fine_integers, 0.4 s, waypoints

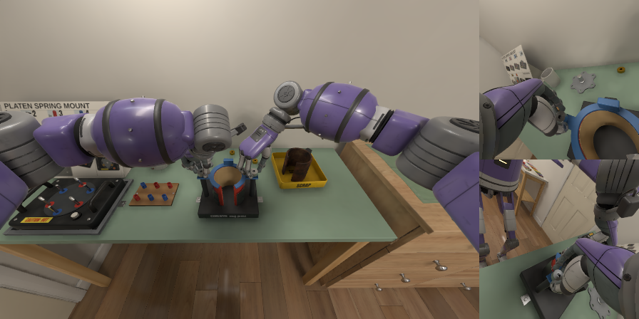R 514 -45 953, -1 1 -100, -49 87 1, 21, tips 16 29 125, 24 64 126, 6 65 125, -10 40 66. L 514 117 953, 0 0 -100, -67 -74 0, 22, tips 15 -27 125, 24 -63 126, 6 -64 126, -10 -40 66. Base. Head 0 42. Camera 176 -1 1304, 74 0 -67, 0 -100 0
51388,-4495,95263,7991,-30339,-113,2056,1568,2870,12463,2417,6367,12573,582,6484,12514,-996,4031,6613,51443,11679,95279,29321,-11262,82,2152,1499,-2709,12495,2388,-6333,12584,636,-6389,12586,-974,-4015,6615,0,0,0,-11,7319

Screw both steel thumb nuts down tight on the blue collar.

51362,-4465,95273,3441,-31207,14,166,1687,5185,11677,2176,5113,12238,584,5434,12179,-995,4036,6210,51437,11701,95138,27291,-15478,-43,217,1742,-5313,11605,2170,-5072,12102,542,-5239,12071,-974,-4019,6212,8,-4,0,-20,7318
